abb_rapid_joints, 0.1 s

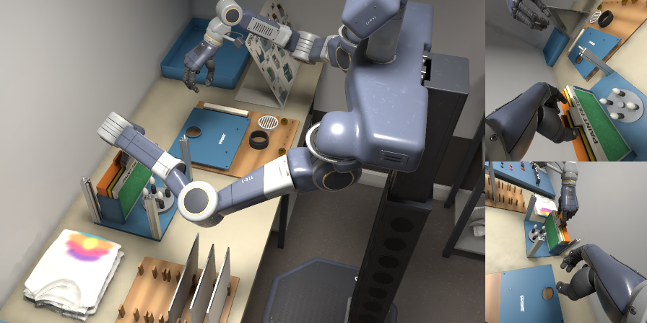R joints 46 64 -55 91 71 -87 -17, 533 -184 1083, 0 0 -100, 66 75 0, 27, tips 15 25 125, 24 67 125, 6 68 125, -10 40 66, -22 39 60. L joints 20 73 -65 48 90 -69 -79, 659 82 1007, 31 1 -95, 2 100 1, 37, tips 15 -11 125, 15 -83 126, 6 -43 74, -10 -40 66, -21 -39 60. Torso joints 648. Base. Camera 54 992 2055, 20 -67 -72, -96 -28 0
T_ROB_R: MoveAbsJ [45.8,63.6,-54.7,91.1,71.5,-86.5,-17.4], vmax, fine, tool0;
T_ROB_R: g_MoveTo 27.1;
T_ROB_R: Set_thumb [15.2,25.3,124.6];
T_ROB_R: Set_index [24.1,67.0,125.0];
T_ROB_R: Set_middle [6.2,67.8,125.5];
T_ROB_R: Set_ring [-9.8,40.2,66.1];
T_ROB_R: Set_little [-21.5,38.8,59.6];
T_ROB_L: MoveAbsJ [20.2,72.5,-64.7,48.4,89.8,-68.5,-78.9], vmax, fine, tool0;
T_ROB_L: g_MoveTo 37.2;
T_ROB_L: Set_thumb [14.9,-10.8,124.7];
T_ROB_L: Set_index [15.2,-82.7,125.7];
T_ROB_L: Set_middle [6.4,-43.4,73.9];
T_ROB_L: Set_ring [-9.9,-40.1,65.7];
T_ROB_L: Set_little [-21.5,-39.1,59.8];
Set_torso [648.3];
Set_base [0.0,0.0,0.0];

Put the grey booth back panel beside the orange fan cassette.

T_ROB_R: g_MoveTo 27.2;
T_ROB_R: Set_thumb [15.4,24.8,124.6];
T_ROB_R: Set_middle [6.2,67.9,125.5];
T_ROB_R: Set_ring [-9.8,40.2,66.2];
T_ROB_R: Set_little [-21.4,39.0,59.6];
T_ROB_L: MoveAbsJ [20.0,73.1,-64.4,48.3,89.8,-69.1,-78.5], vmax, fine, tool0;
T_ROB_L: g_MoveTo 37.1;
T_ROB_L: Set_thumb [14.3,-10.9,124.7];
T_ROB_L: Set_middle [6.5,-43.5,73.7];
T_ROB_L: Set_ring [-9.9,-40.2,65.7];
T_ROB_L: Set_little [-21.4,-39.5,59.1];
